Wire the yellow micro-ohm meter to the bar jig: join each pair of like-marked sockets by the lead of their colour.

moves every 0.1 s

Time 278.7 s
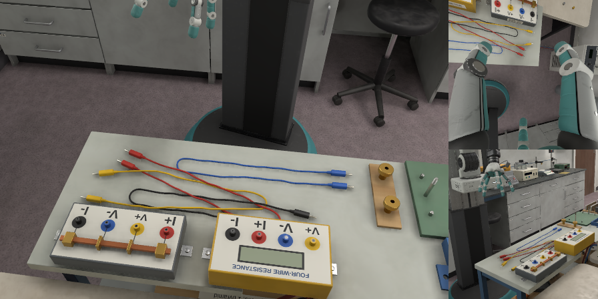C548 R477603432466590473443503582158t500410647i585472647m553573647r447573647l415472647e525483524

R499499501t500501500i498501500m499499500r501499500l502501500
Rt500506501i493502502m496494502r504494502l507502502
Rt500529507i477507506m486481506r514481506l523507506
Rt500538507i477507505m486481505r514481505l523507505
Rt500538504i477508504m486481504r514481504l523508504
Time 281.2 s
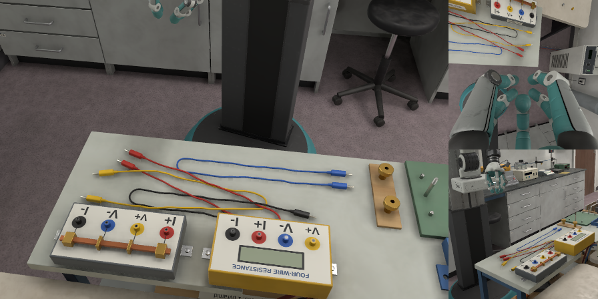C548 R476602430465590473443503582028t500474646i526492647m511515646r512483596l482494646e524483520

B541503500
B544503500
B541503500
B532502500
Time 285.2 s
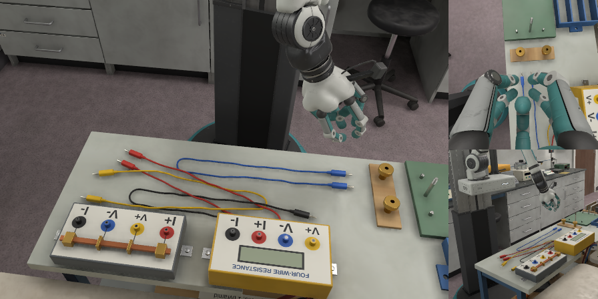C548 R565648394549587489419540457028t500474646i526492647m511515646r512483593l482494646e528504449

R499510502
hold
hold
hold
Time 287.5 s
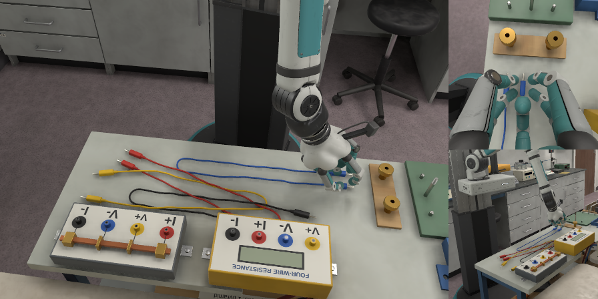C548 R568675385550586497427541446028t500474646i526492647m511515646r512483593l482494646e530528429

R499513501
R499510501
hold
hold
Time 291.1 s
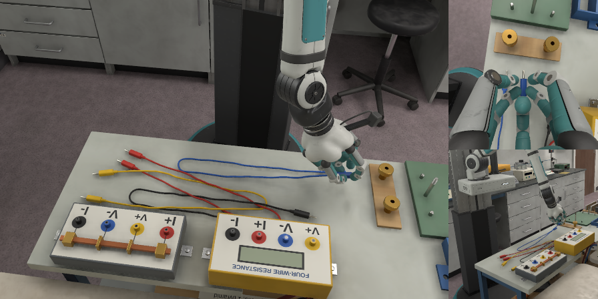C548 R567668384546589491428531437023t500474646i526492647m509507646r512483593l491494645e531522432

R494461494487491509500
R492469492487491510500
R490476490487490510500
R490479489488489511500
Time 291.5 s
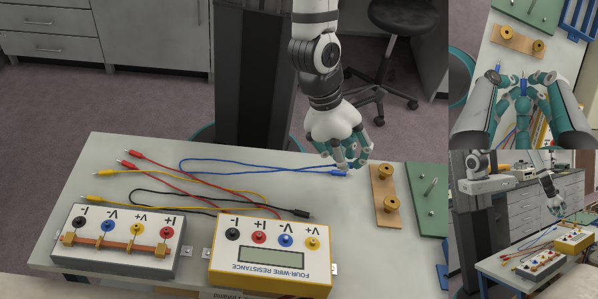C548 R563655379534592480436507424023t500474646i526492647m509507646r512483593l491494645e532510442

R489481489488489511500
R489483489488490511500
R488486489488490512500
R489488488488490512500
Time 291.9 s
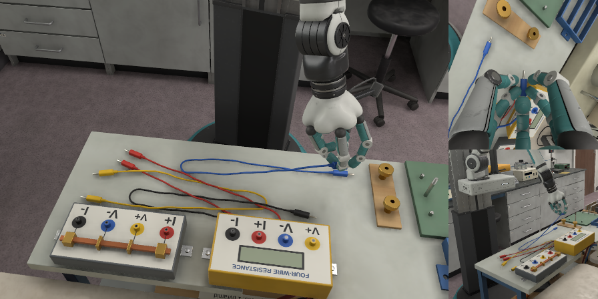C548 R558649374523592468449483416023t500474646i526492647m509507646r512483593l491494645e532505447

R490490489489491513500
R490493491489492513500
R492495493488493513500
R493497495488494514500
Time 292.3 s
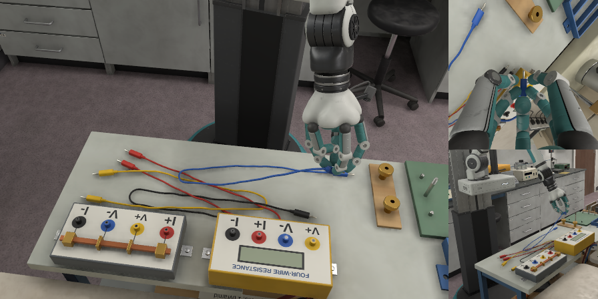C548 R554646369509589455465461415023t500474646i526492647m509507646r512483593l491494645e534504449

R492498493489493514500
R488499490490492514500
R486498487491491513500
R486499487491490513500
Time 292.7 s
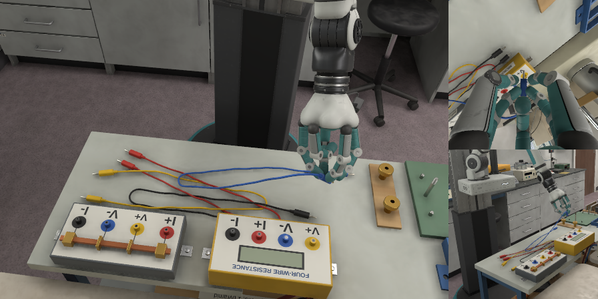C548 R549645363499582443485444419023t500474646i526492647m509507646r512483593l491494645e536505448

R486498487491490514500
R487497487491490514500
R487496487490490513500
R486495487490491513500
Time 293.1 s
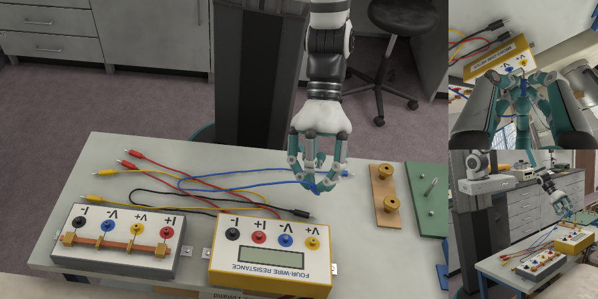C548 R544644357492573432509433427023t500474646i526492647m509507646r512483593l491494645e536508446

R486494487490492514500
R486493487489492514500
R486492487489492513500
R487493487489492513500
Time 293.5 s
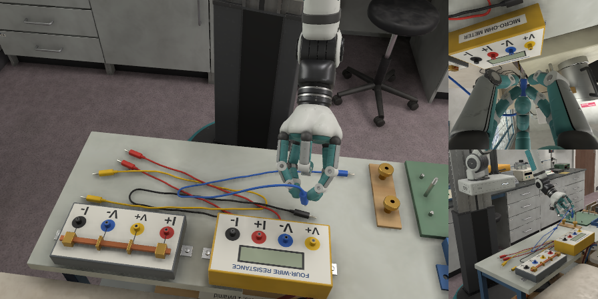C548 R538641350488560421532427440023t500474646i526492647m509507646r512483593l491494645e535511442

R487497487489492514500
R488503488490492514500
R491515493493493512500
R495524497496494510500
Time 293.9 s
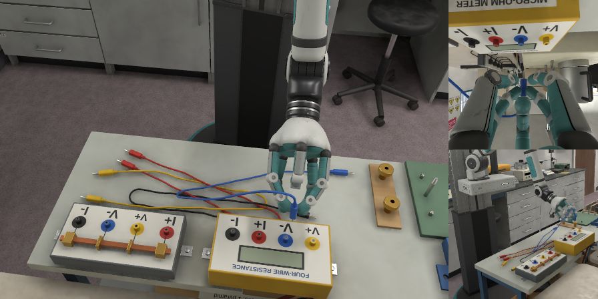C548 R533645345487547413552428453023t500474646i526492647m509507646r512483593l491494645e534518436

R498524500498495507500
R499519501499497504500
R499510501
hold
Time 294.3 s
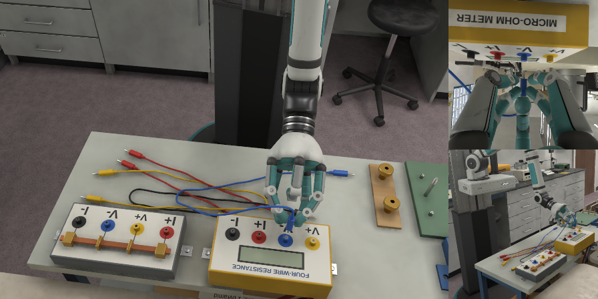C548 R533652345488545412557431456023t500474646i526492647m509507646r512483593l491494645e535526430

R499499502500500500500
hold
hold
hold
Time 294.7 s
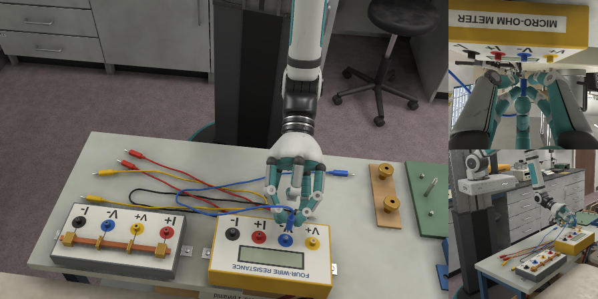C548 R533652345488546412557431456023t500474646i526492647m509507646r512483593l491494645e535526430

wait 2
R499500501
R499502501
R499504501
R500504501
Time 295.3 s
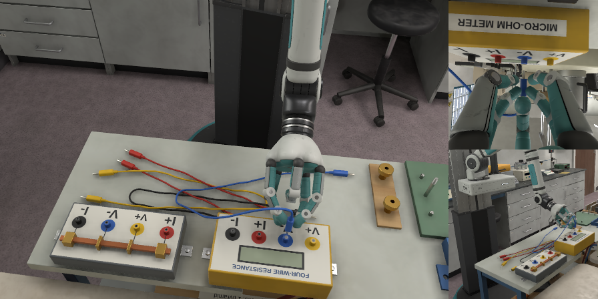C548 R533654345488546412557431456023t500474646i526492647m509507646r512483593l491494645e535527430

R500504501
R499505501
R499505501
R499504501
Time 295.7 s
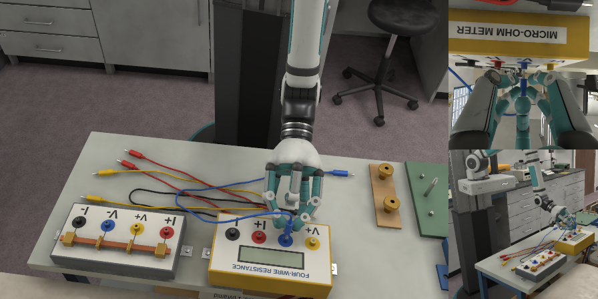C548 R533656345488546412557431456023t500474646i526492647m509507646r512483593l491494645e535529429

R499503501
R499504501
R499505502
R500505503
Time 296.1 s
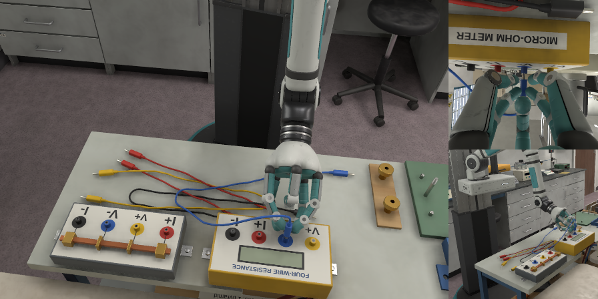C548 R533658345488545412557431456023t500474646i526492647m508508646r512483593l491495645e535531428

R500505503
R499506502
R499506502
R499505502
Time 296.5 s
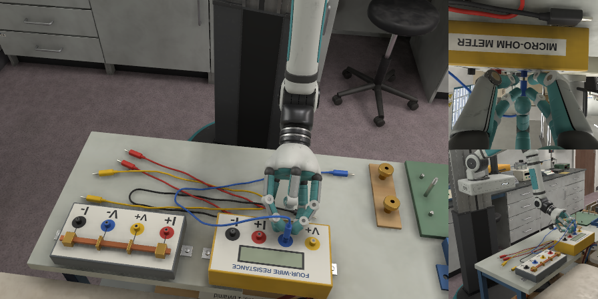C548 R533660345488545412557431457023t500474646i526492647m507510646r512483593l490497645e535533427

hold
hold
Rm506508500l491497500
hold
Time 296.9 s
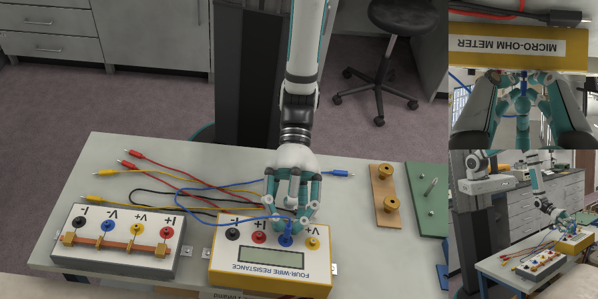C548 R533660346488545412557431456025t500474646i525492647m508512645r512483593l487496645e535533427

Rl491497500
Rm506507500l491497499
Ri501498501m501502501l496498500
Ri502497501m500499500l499499500
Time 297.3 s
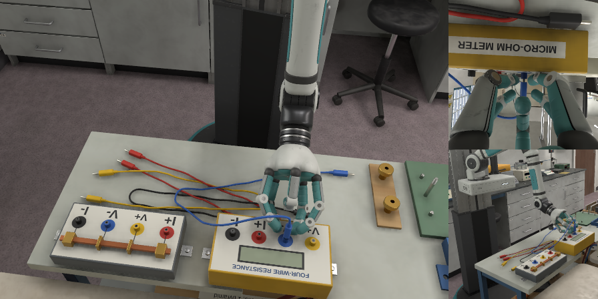C548 R533661346488546412557431456031t500474646i525493646m514519646r512483593l479493644e535533427

Ri502496502m498498501l501500501
Rm498498500
Ri502495501m499499500
hold
Ri501496500
Ri502496499
R499499501i502497499
R499494500501500499500
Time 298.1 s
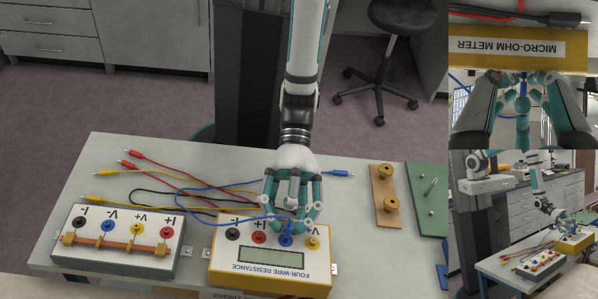C548 R533660345488546412557431456029t500474646i524491646m512517646r512483593l480493645e535533427

R499488499502501498500i503498501
R499484498502501498500i502501501
R499486499501501498500i499502501l501500501
Ri498502500
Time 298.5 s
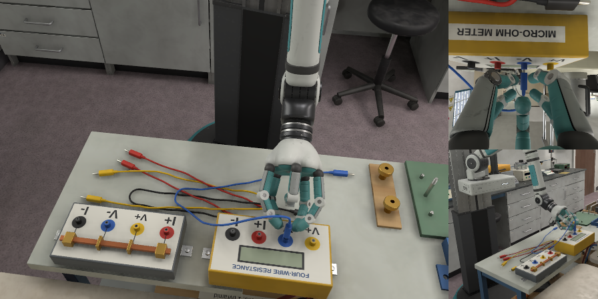C548 R533655345488548413555430454029t500474646i527490647m512517646r512483593l480493645e534528429

R499497501
Ri499501500
hold
Rm494492500l509503500
Rm490486492l516506492
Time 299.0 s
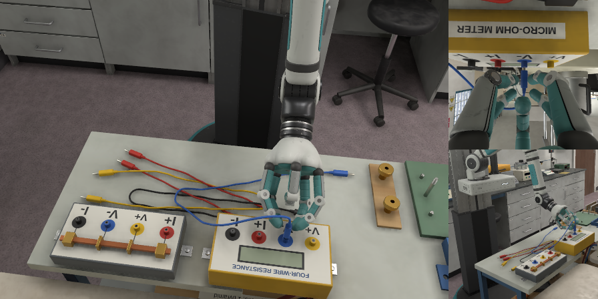C548 R533655345488548413554430454028t500474646i525491647m511516647r512483593l482494646e534527430

Rm489485491l517506491
Rm489484487l518506488
Rm489485487l516506488
Rm489486487l517507487
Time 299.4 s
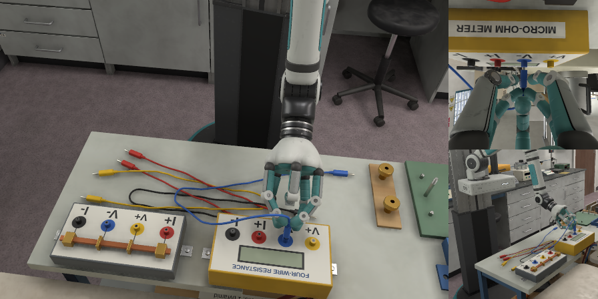C548 R533655344488548413554430454021t500474646i525492647m506506642r512483593l493496642e534527430

Rm488487487l515508487
Rm488488487
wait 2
R499503502
R499506503
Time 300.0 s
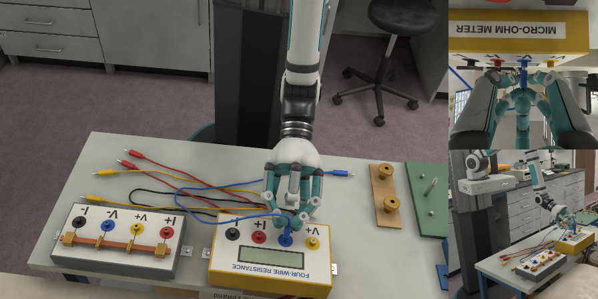C548 R533655344488548413554430454021t500474646i525492647m505506642r512483593l493497641e534528429

R500510504501500500500
R500514504
R499516504
R499516504
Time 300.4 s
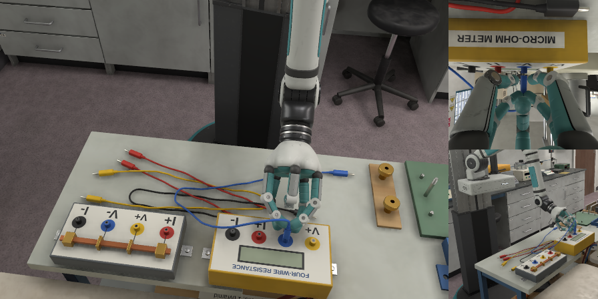C548 R533658345488547413554430454024t500474646i525492647m501512643r512483593l489502642e535530428

R499516504
hold
R499503500
R499494498
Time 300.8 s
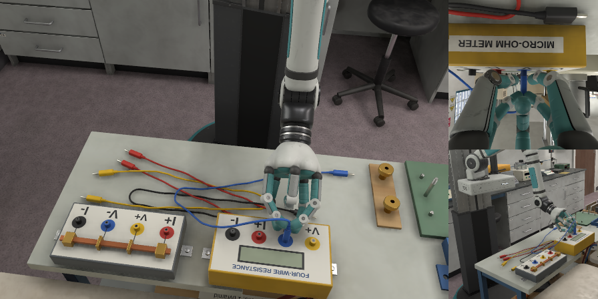C548 R533659345488548413554430454023t500474646i525492647m502511643r512483593l489501642e535532427

R498489497
R498488498
R499491500
hold
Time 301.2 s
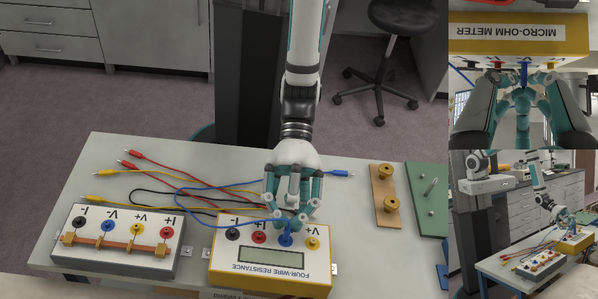C548 R533656344488549414554430453020t500474646i525492647m506503641r512483593l495496640e534528429

hold
hold
hold
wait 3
Rm506508501l491497501
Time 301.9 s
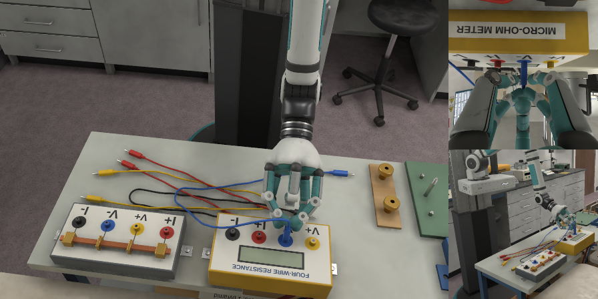C548 R533655344488549414554430453020t500474646i525492647m506503641r512483593l495497640e534528429

hold
Rm506507500l491496500
Rm507511504l487495505
Rm502506505l493498506
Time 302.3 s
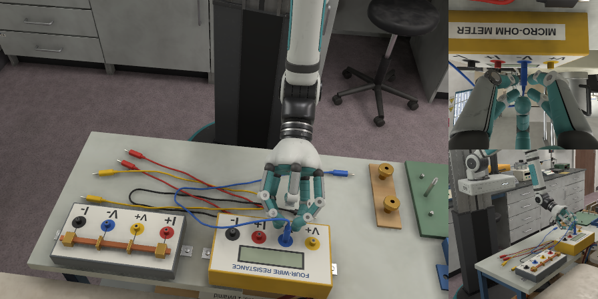C548 R533655344488549414554430453026t500474646i525492647m512511641r512483593l486494640e534528429

Rm499503504l498501504
Rm498500503l501502503
hold
hold
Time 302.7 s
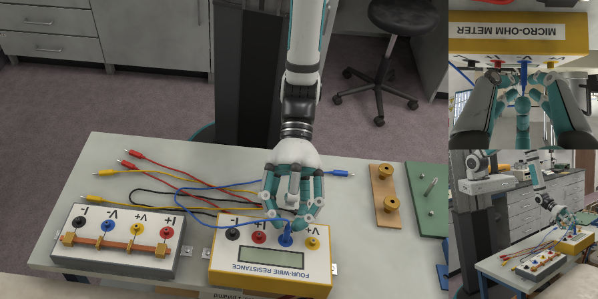C548 R533655344488549414554430453028t500474646i525492647m512515646r512483593l482494646e534528429

hold
R501491514502500498500
R503483526504501496500
R504477531506504493500
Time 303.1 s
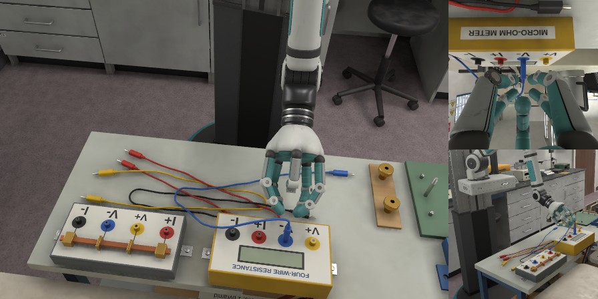C548 R534651351489553416551430450028t500474646i525492647m511515646r512483593l483494646e534522433

R504479529508507489500
R504483520509510487500
R504489511509511486500
R504492506508511485500
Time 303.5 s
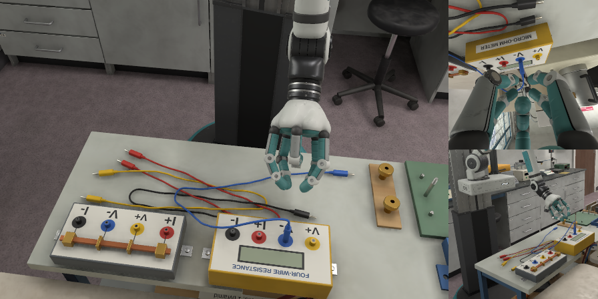C548 R536645359489565425529430435028t500474646i525492647m511515646r512483593l483494646e534511442

R503493504507511485500
R502494504507511486500
R502495504507512486500
R503495504507512486500
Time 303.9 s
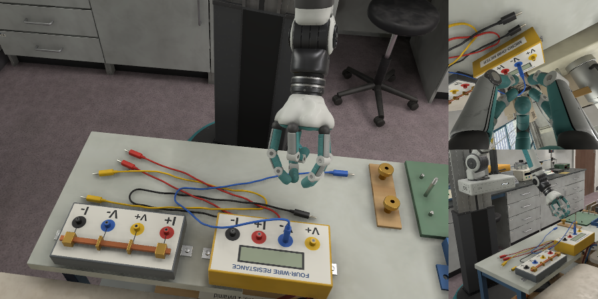C548 R537644360492574433502433425028t500474646i525492647m511515646r512483593l483494646e533506446

R503497504507512486500
R502497504506512486500
R502498504506512486500
R502498504507512486500
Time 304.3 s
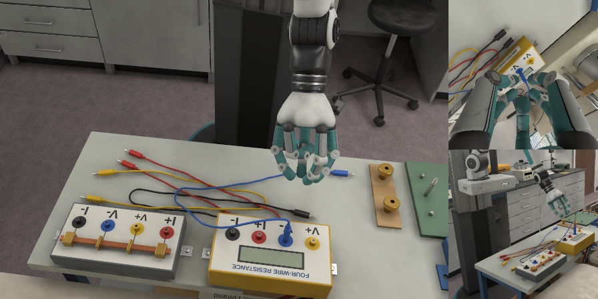C548 R539643362497581442475443422028t500474646i525492647m511515646r512483593l483494646e531504448

R502499504507512486500
R501500504507512487500
R501502503508511487500
R500502502510508487500
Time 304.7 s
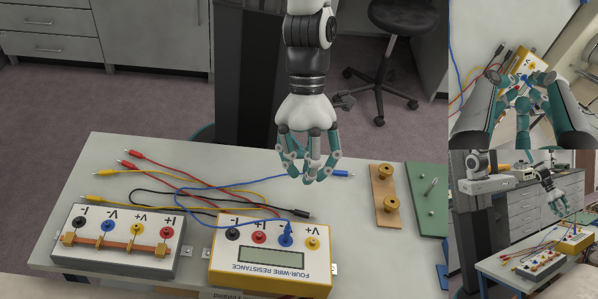C548 R540644363504588452452460422028t500474646i525492647m511515646r512483593l483494646e529504449

R500502503510506486500
R500502503509507487500
R501504503508509487500
R502507503508510488500
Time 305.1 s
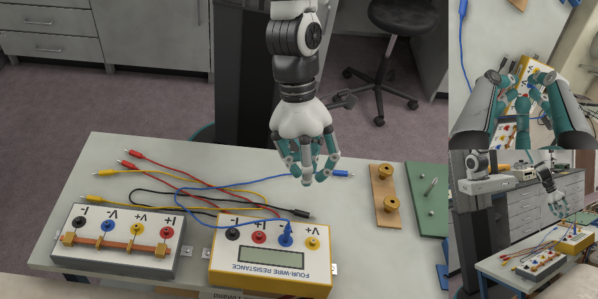C548 R541646364517591462437481425028t500474646i525492647m511515646r512483593l483494646e525505447

R502508504508511489500
R501509504508511489500
R501510504508511489500
R501511503508510489500
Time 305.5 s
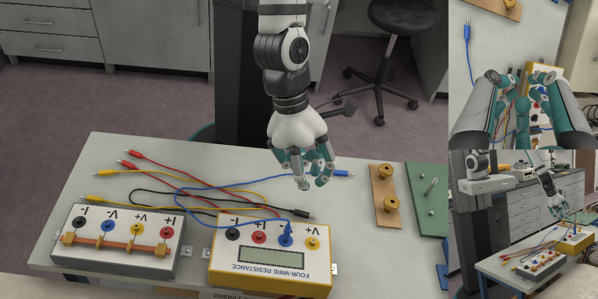C548 R542650365526592470424501435028t500474646i525492647m511515646r512483593l483494646e523508443

R502513503509510489500
R501515503509511489500
R501516503509510489500
R500517503509510489500
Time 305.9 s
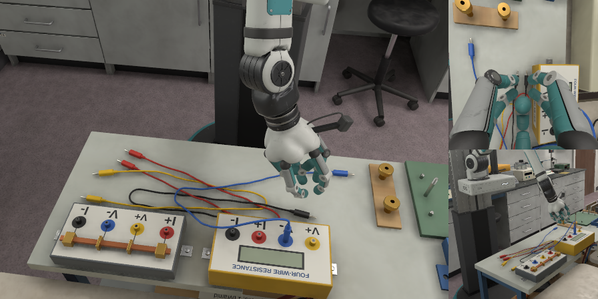C548 R543657366537590478417522449028t500474646i525492647m511515646r512483593l483494646e520515437

R500520503509509490500
R500523502508508491500
R499524501507506492500
R499520501505505494500
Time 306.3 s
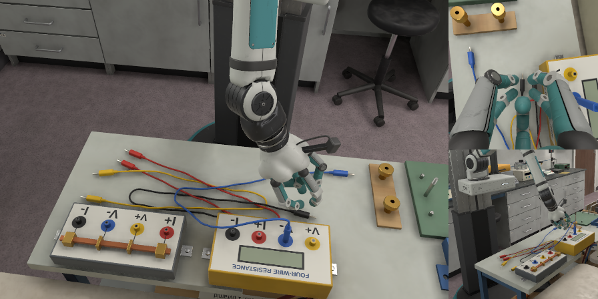C548 R543668367546587484416538462028t500474646i525492647m511515646r512483593l483494646e517524430

R499515501504504496500
R500507501
hold
R499499501
hold
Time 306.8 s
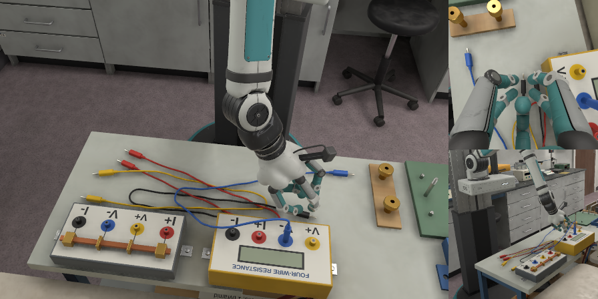C548 R543671367548586485416541465028t500474646i525492647m511515646r512483593l483494646e516528428

hold
hold
R500506501500502500500
R500514501500505500500
R500518502500506500500
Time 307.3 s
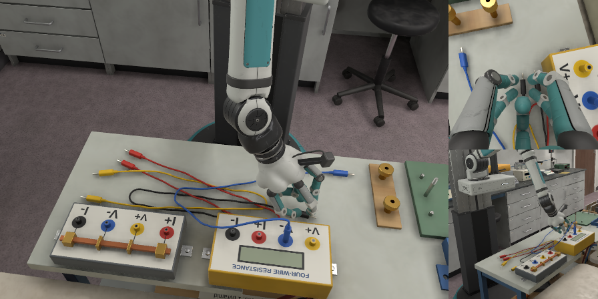C548 R544675367547586483414541469028t500474646i525492647m511515646r512483593l483494646e516530427

R500516501500505500500
R500513502500504500500
R500509501499504500500
R500505502
